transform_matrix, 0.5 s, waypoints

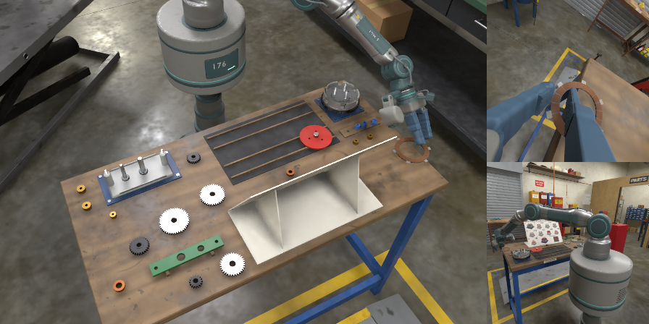R 844 363 22, 73 -4 -68, 12 -98 18, 24. Base. Camera 1384 -624 1084, -55 32 -77, 52 86 -1
matrix: 0.671 0.117 0.732 0.844 0.210 -0.977 -0.037 0.363 0.711 0.178 -0.680 0.022; gripper: 0.024
base: 0.000 0.000 0.000

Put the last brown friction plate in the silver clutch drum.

matrix: 0.671 0.116 0.732 0.845 0.211 -0.977 -0.038 0.364 0.711 0.180 -0.680 0.007
